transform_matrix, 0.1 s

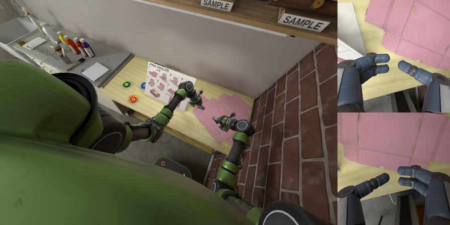R 529 -156 134, 25 5 -97, -27 -96 -12, 14, tips 0 -16 129, 12 15 130, -12 15 130. L 601 38 133, 23 -18 -96, -27 -96 12, 15, tips 0 16 130, 12 -15 131, -12 -15 131. Base. Camera 90 29 916, 42 21 -89, 45 -90 0
right matrix: 0.930 -0.270 0.250 0.529 -0.292 -0.955 0.053 -0.156 0.224 -0.122 -0.967 0.134; gripper: 0.014; thumb: 0.000 -0.016 0.129; index: 0.012 0.015 0.130; middle: -0.012 0.015 0.130
left matrix: 0.936 -0.268 0.229 0.601 -0.229 -0.956 -0.184 0.038 0.268 0.119 -0.956 0.133; gripper: 0.015; thumb: 0.000 0.016 0.130; index: 0.012 -0.015 0.131; middle: -0.012 -0.015 0.131
base: 0.000 0.000 0.000

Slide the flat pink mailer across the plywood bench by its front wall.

right matrix: 0.934 -0.300 0.196 0.530 -0.306 -0.952 0.001 -0.167 0.186 -0.061 -0.981 0.082; thumb: 0.000 -0.017 0.129
left matrix: 0.928 -0.294 0.231 0.610 -0.270 -0.954 -0.130 0.005 0.258 0.058 -0.964 0.082; thumb: 0.000 0.017 0.130; index: 0.012 -0.016 0.131; middle: -0.012 -0.016 0.131
